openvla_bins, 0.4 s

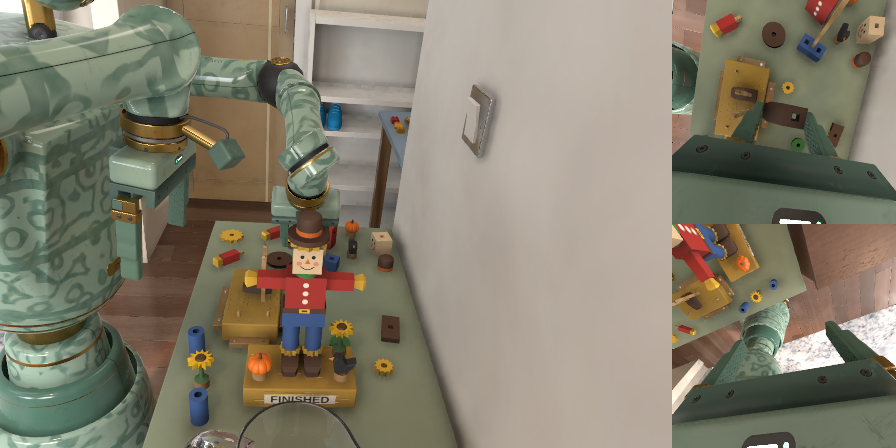R -208 18 581, -17 86 48, -12 47 -87, 110. L -59 29 910, -9 61 79, 100 5 7, 55. Base. Camera 635, 8 -87 -48

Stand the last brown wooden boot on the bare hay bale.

128 128 128 128 128 128 255 91 131 117 130 127 127 114 128 128 128
